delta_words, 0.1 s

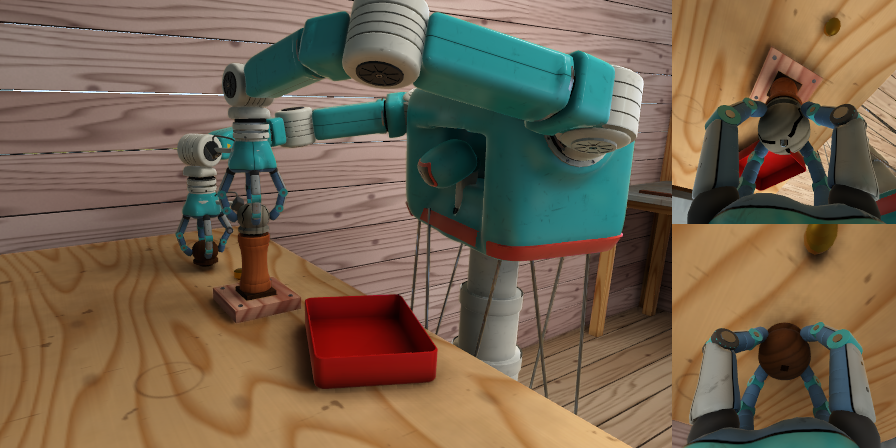R -282 305 1021, 0 100 0, -91 0 -41, 51, tips 0 -32 123, 32 0 123, 0 33 123, -32 0 123. L -141 182 823, 0 100 0, -26 0 97, 52, tips 0 33 123, 33 0 123, 0 -32 123, -32 0 123. Camera 349, 0 24 97, 100 -1 0

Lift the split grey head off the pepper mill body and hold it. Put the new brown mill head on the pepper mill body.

R right 1 up 33 cw 2 close 16t500516495i476500491m500476491r523500491 L up 20 tipaway 0 close 16t500484494i476500490m500523491r523500490
